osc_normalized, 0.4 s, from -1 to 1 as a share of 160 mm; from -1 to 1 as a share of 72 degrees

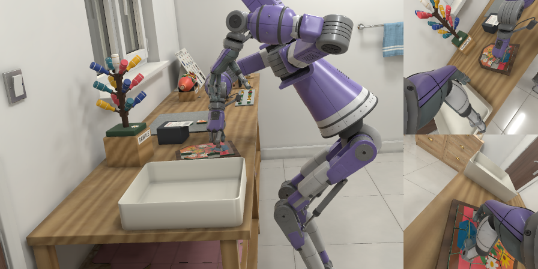R 339 203 33, 0 -9 -100, -1 100 -9, 30, tips 16 16 107, 16 78 108, 6 44 73, -10 41 65. L 231 413 285, -27 18 -94, -94 16 30, 96, tips 15 12 123, 21 -106 124, 4 -106 125, -12 -107 122. Base. Camera -87 1833 560, 28 -92 -27, -96 -26 -11

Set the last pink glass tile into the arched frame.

[-0.165, -0.599, 0.071, -0.001, 0.004, -0.014, 0.37, 0.000, 0.000, 0.000, 0.000, 0.000, 0.000, 0.000, 0.000, 0.000, 0.000, 0.000, 0.000, 0.000, 0.000, 0.000, 0.000, 0.000, 0.000, -1.00, 0.000, 0.000, 0.000, 0.000, 0.000, 0.000, 0.000, 0.000, 0.000, 0.000, 0.000, 0.000, 0.000, 0.000, 0.000]
